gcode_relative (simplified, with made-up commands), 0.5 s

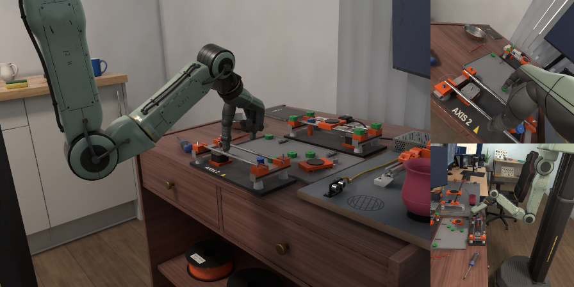R 509 36 100, -2 10 -99, 97 24 1, 63, tips 20 0 149, 20 110 150, 8 52 90, -13 48 79. Base. Camera -92 -809 412, 50 81 -30, 84 -54 -6

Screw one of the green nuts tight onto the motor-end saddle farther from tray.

G91 G1 X66.6 Y2.7 Z-0.1 A-3.1 B-1.1 C20.1 S33.5
M100 (thumb) 0.5 17.1 0.3
M100 (index) 0.5 -17.7 0.5
